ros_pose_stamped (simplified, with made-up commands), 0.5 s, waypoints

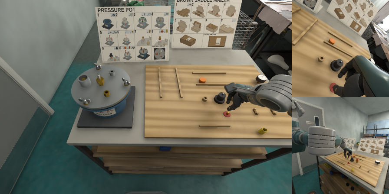R 445 -345 86, -1 1 -100, 97 -24 -1, 9, tips 15 29 124, 15 64 125, 7 43 74, -10 40 66, -21 39 60. Base. Head 0 52. Camera 127 -5 540, 62 0 -78, 0 -100 0
pose: {position: {x: 0.4446, y: -0.3448, z: 0.0858}, orientation: {x: -0.788, y: -0.616, z: 0.001, w: 0.005}}
gripper: {position: 0.0094}
thumb: {thumb_x: 0.0153, thumb_y: 0.0293, thumb_z: 0.1244}
index: {index_x: 0.0151, index_y: 0.0642, index_z: 0.1254}
middle: {middle_x: 0.0065, middle_y: 0.0433, middle_z: 0.0740}
ring: {ring_x: -0.0100, ring_y: 0.0402, ring_z: 0.0659}
little: {little_x: -0.0213, little_y: 0.0391, little_z: 0.0596}
base: {forward: 0.0000, left: 0.0000, turn_left: 0.000}
head: {pan: 0.000, tilt: 0.901}

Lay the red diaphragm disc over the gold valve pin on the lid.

pose: {position: {x: 0.4420, y: -0.3694, z: 0.0521}, orientation: {x: -0.806, y: -0.593, z: 0.002, w: -0.001}}
gripper: {position: 0.0097}
thumb: {thumb_x: 0.0153, thumb_y: 0.0291, thumb_z: 0.1245}
index: {index_x: 0.0152, index_y: 0.0646, index_z: 0.1251}
middle: {middle_x: 0.0065, middle_y: 0.0432, middle_z: 0.0741}
ring: {ring_x: -0.0099, ring_y: 0.0403, ring_z: 0.0653}
little: {little_x: -0.0211, little_y: 0.0391, little_z: 0.0597}
base: {forward: -0.0002, left: -0.0002, turn_left: 0.000}
